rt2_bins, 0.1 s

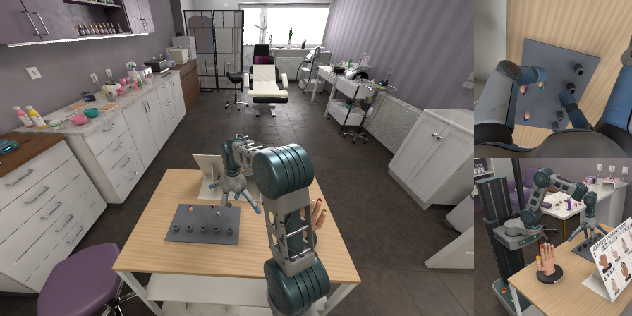R 541 248 142, -1 -1 -100, -89 46 1, 31, tips 0 -25 157, 124 0 138, 0 25 157, -124 0 138. Base. Camera 27 173 752, 80 9 -59, 11 -99 0

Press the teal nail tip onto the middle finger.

0 130 142 115 128 128 127 205 128 128 128 128 128 128 128 128 128 128 128 128 128 128 128
